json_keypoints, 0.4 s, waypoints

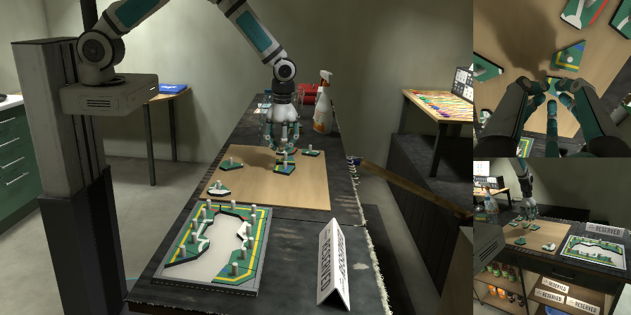R 628 38 90, 0 0 -100, 74 -67 0, 25, tips 0 -20 146, 19 -6 147, 12 17 147, -12 17 146, -19 -6 146. Base. Camera 614 -1094 505, -11 92 -38, 99 12 0
{"arm": {"points": [627.8, 38.3, 210.0, 611.1, 53.0, 90.0, 644.2, 23.0, 90.1], "thumb": [0.0, -20.2, 146.4], "index": [19.4, -6.0, 147.0], "middle": [11.7, 16.6, 146.6], "ring": [-12.1, 16.5, 146.2], "little": [-19.0, -6.2, 146.5]}, "base": [0.0, 0.0, 0.000]}

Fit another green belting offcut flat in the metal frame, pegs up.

{"arm": {"points": [650.9, 97.6, 208.0, 635.6, 113.9, 88.0, 666.1, 80.4, 88.1], "thumb": [0.0, -20.3, 146.4], "index": [19.3, -5.8, 147.1], "middle": [11.6, 16.6, 146.6], "ring": [-12.2, 16.6, 146.2], "little": [-18.9, -6.2, 146.5]}, "base": [-0.7, 0.4, 0.000]}
